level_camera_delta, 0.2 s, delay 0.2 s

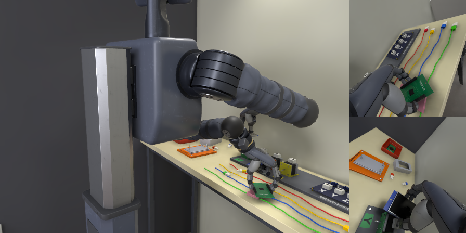R 322 322 1208, 0 100 0, -26 0 96, 50, tips 15 11 124, 23 76 125, 7 76 126, -10 43 56, -22 42 51. L 291 407 847, 0 100 0, -100 0 7, 50, tips 15 -11 124, 23 -76 125, 6 -76 125, -10 -40 62, -21 -40 56. Base. Camera 440, 0 20 98, 100 0 0

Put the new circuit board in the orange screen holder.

R500500500500500500485t501519498i499491499m500490497r500500500l500500500 L490461524500506500485t502479497i499512498m500511498r500500496l501499498
